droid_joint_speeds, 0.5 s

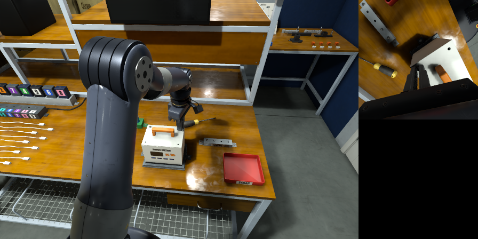R joints 13 40 77 1 63 -85, 543 -107 150, -1 1 -100, -95 30 1, 7. Torso joints 575. Base. Camera -9 -187 710, 72 11 -68, 13 -99 -3

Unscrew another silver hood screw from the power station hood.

[-0.01, 0.00, 0.00, -0.02, 0.01, -2.24, 1.00, 0.000, 0.000, 0.000, 0.000]
